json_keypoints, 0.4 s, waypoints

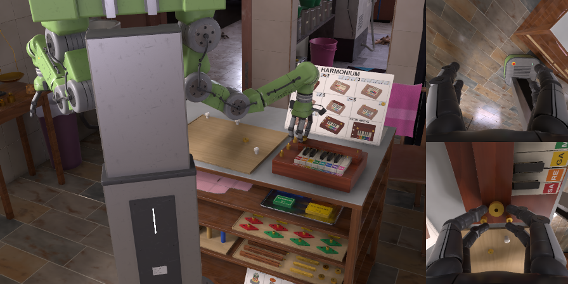R 196 -588 895, 4 5 -100, -74 67 0, 32, tips 19 -24 147, 18 24 147, -18 24 146, -18 -23 146. L 398 348 1011, 0 0 -100, 0 -100 0, 126, tips 18 74 147, 18 -74 147, -18 -74 147, -18 74 147. Base. Camera -1388 -15 1715, 88 -13 -45, -16 -99 -4
{"right": {"points": [190.6, -594.0, 1014.6, 215.1, -605.0, 894.8, 176.5, -570.4, 894.9], "thumb": [18.7, -23.9, 146.8], "index": [18.4, 23.9, 147.1], "middle": [-18.4, 23.7, 146.3], "ring": [-18.4, -23.4, 146.3]}, "left": {"points": [398.5, 348.2, 1131.1, 398.3, 275.4, 1011.0, 398.4, 421.5, 1011.3], "thumb": [18.4, 74.0, 146.6], "index": [18.4, -74.1, 146.5], "middle": [-18.4, -74.1, 146.5], "ring": [-18.4, 74.1, 146.5]}, "base": [0.0, 0.0, 0.000]}

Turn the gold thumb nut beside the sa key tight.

{"right": {"points": [188.6, -591.8, 1014.3, 215.3, -594.4, 894.5, 167.5, -573.6, 894.7], "thumb": [18.7, -24.5, 146.8], "index": [18.4, 23.7, 147.1], "middle": [-18.4, 23.2, 146.2], "ring": [-18.4, -23.4, 146.2]}, "left": {"points": [398.3, 348.0, 1131.3, 398.1, 275.2, 1011.1, 398.2, 421.3, 1011.4]}, "base": [0.1, -0.2, 0.000]}
